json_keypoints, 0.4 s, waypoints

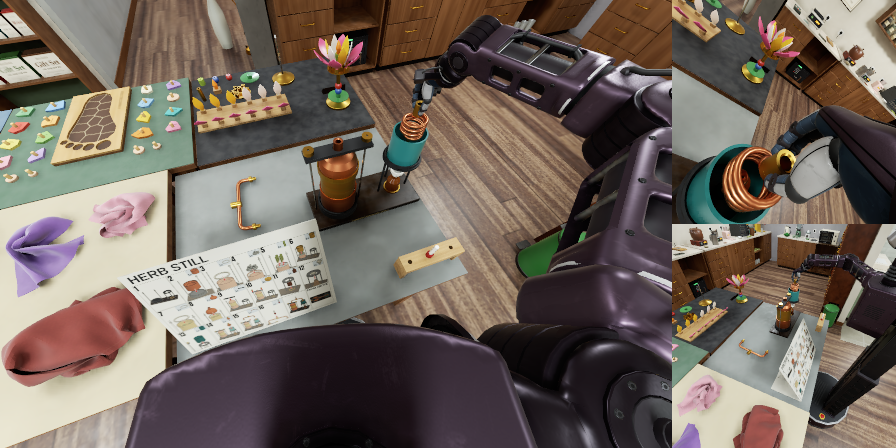R 636 -259 351, 2 -1 -100, 100 0 2, 18, tips 12 23 104, 20 53 105, 5 54 106, -8 36 47, -18 35 43. Base. Camera 117 -8 715, 47 -3 -88, -7 -100 0
{"arm": {"points": [633.1, -256.8, 471.1, 616.6, -258.7, 350.8, 654.5, -258.5, 351.6], "thumb": [12.1, 23.4, 104.2], "index": [20.0, 53.3, 105.3], "middle": [5.1, 54.5, 105.5], "ring": [-8.2, 35.6, 46.9], "little": [-18.3, 34.6, 42.7]}, "base": [0.0, 0.0, 0.000]}

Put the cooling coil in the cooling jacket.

{"arm": {"points": [633.7, -256.2, 468.0, 624.7, -258.0, 347.8, 647.5, -257.9, 348.3], "thumb": [14.9, 44.4, 96.7], "index": [17.9, 42.5, 101.2], "middle": [4.6, 43.8, 100.4], "ring": [-8.3, 35.8, 46.6], "little": [-17.7, 33.9, 43.4]}, "base": [-0.1, 0.1, 0.000]}
